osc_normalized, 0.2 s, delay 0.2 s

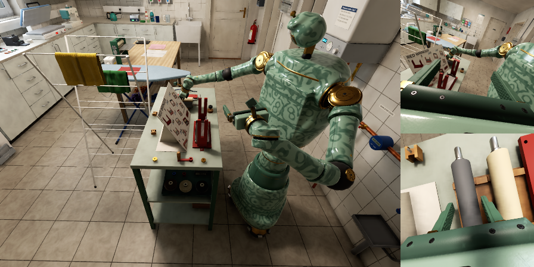R 465 -667 53, 42 -21 -88, -42 -91 1, 58. L 438 102 456, -21 -98 -7, -97 20 9, 110. Base. Camera 832 616 834, -31 -70 -64, -92 39 2

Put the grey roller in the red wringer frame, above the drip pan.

[0.003, 0.001, -0.011, 0.000, 0.000, 0.000, -0.05, 0.000, 0.000, 0.000, 0.000, 0.000, 0.000, -1.00, 0.000, 0.000, 0.000]
